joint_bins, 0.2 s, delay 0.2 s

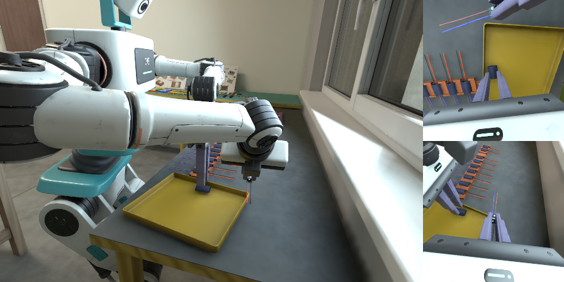R joints 80 72 -89 104 -57 56 -63, 456 -211 96, 12 69 -72, 99 -17 0, 10. L joints 87 -13 -95 83 -93 86 83, 331 -149 44, 0 0 -100, -24 -97 0, 20. Torso joints 281. Base. Camera 349 -743 378, 1 94 -34, 100 1 3

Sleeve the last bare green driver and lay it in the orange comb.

128 128 128 128 128 128 128 15 126 127 126 125 126 126 126 40 128 128 128 128
